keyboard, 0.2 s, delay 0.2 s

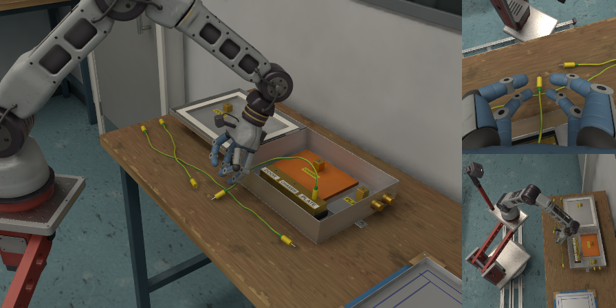R -8 683 989, -45 88 -19, -37 1 93, 30, tips 18 -22 130, 18 23 131, -18 19 147, -18 -19 147. Base. Camera 758, 1 54 84, 100 -2 0

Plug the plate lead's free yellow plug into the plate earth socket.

> a3 f10 s2
